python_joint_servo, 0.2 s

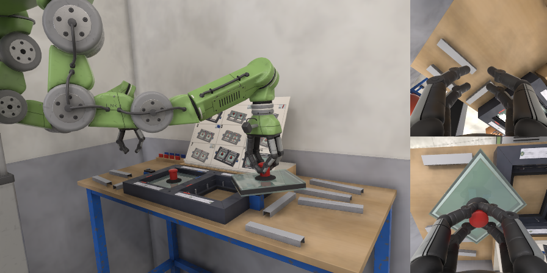R joints 33 -10 80 40 124 142 2, 451 -439 129, -1 -1 -100, 2 100 -1, 0, tips 19 -7 145, 18 6 146, -18 6 145, -18 -6 146. L joints 4 -20 79 53 120 147 -111, 483 227 118, 0 0 -100, 69 -73 0, 30, tips 18 23 146, 18 -23 146, -18 -23 146, -18 23 146. Torso joints 714. Base. Camera -238 -819 351, 75 64 -16, 64 -76 -7
right.servo_j([0.574, -0.169, 1.392, 0.696, 2.162, 2.482, 0.039])
right.gripper.move(0.000)
right.move_thumb(0.019, -0.007, 0.145)
right.move_index(0.018, 0.006, 0.146)
right.move_middle(-0.018, 0.006, 0.145)
right.move_ring(-0.018, -0.006, 0.146)
left.servo_j([0.074, -0.343, 1.378, 0.927, 2.099, 2.573, -1.930])
left.gripper.move(0.030)
left.move_thumb(0.018, 0.023, 0.146)
left.move_index(0.018, -0.023, 0.146)
left.move_middle(-0.018, -0.023, 0.146)
left.move_ring(-0.018, 0.023, 0.146)
torso.move(0.714)
base.move(0.000, 0.000, 0.000)

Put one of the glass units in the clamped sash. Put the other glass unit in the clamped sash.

right.servo_j([0.513, -0.260, 1.468, 0.718, 2.158, 2.494, -0.070])
right.move_thumb(0.018, 0.005, 0.140)
right.move_index(0.018, -0.012, 0.137)
right.move_middle(-0.018, -0.011, 0.137)
right.move_ring(-0.018, 0.012, 0.137)
left.servo_j([0.074, -0.342, 1.381, 0.920, 2.092, 2.575, -1.932])
left.move_thumb(0.018, 0.024, 0.146)
left.move_index(0.018, -0.024, 0.146)
left.move_middle(-0.018, -0.024, 0.146)
left.move_ring(-0.018, 0.024, 0.146)
